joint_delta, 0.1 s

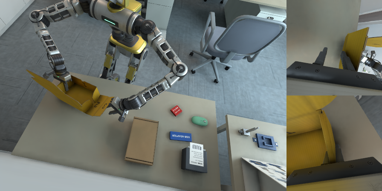R joints 78 39 -98 100 62 -59 70, 505 -118 24, 35 17 -92, 0 -98 -18, 9. L joints 66 67 -80 96 118 -42 17, 502 229 87, 34 -67 -66, 0 -70 71, 45. Torso joints 338. Base. Camera 727 512 916, -45 -16 -88, -49 87 9

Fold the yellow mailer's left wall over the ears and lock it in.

R515462485489481438517491 L493492497500493512503501 B500500500
